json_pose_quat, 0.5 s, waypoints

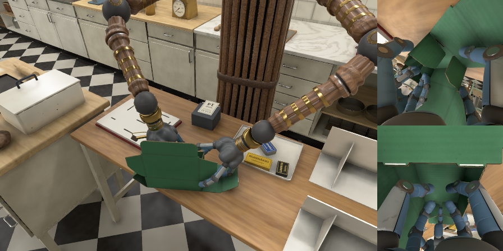R 733 -95 83, -2 28 -96, -89 44 14, 43, tips 0 -32 179, 31 0 178, 0 31 179, -31 0 178. L 697 29 68, 26 -68 -69, -19 66 -72, 132, tips 0 69 179, 86 0 178, 0 -83 179, -85 0 178. Base. Camera 1333 276 863, -69 -33 -65, -41 91 -3
{"right": {"position": [0.733, -0.095, 0.083], "rotation": [0.066, -0.513, 0.847, 0.125], "gripper": 0.043, "thumb": [0.000, -0.032, 0.179], "index": [0.031, 0.000, 0.178], "middle": [0.000, 0.031, 0.179], "ring": [-0.031, 0.000, 0.178]}, "left": {"position": [0.697, 0.029, 0.068], "rotation": [0.083, -0.138, 0.908, -0.386], "gripper": 0.132, "thumb": [0.000, 0.069, 0.179], "index": [0.086, 0.000, 0.178], "middle": [0.000, -0.083, 0.179], "ring": [-0.085, 0.000, 0.178]}, "base": [0.000, 0.000, 0.000]}

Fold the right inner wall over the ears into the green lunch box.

{"right": {"position": [0.733, -0.146, 0.167], "rotation": [0.131, -0.448, 0.867, 0.174], "gripper": 0.079, "thumb": [0.000, -0.049, 0.179], "index": [0.050, 0.000, 0.178], "middle": [0.000, 0.050, 0.178], "ring": [-0.049, 0.000, 0.178]}, "left": {"position": [0.696, 0.029, 0.063], "rotation": [0.082, -0.135, 0.909, -0.387], "gripper": 0.150, "thumb": [0.000, 0.086, 0.178], "index": [0.083, 0.000, 0.178], "middle": [0.000, -0.084, 0.179], "ring": [-0.082, 0.000, 0.179]}}
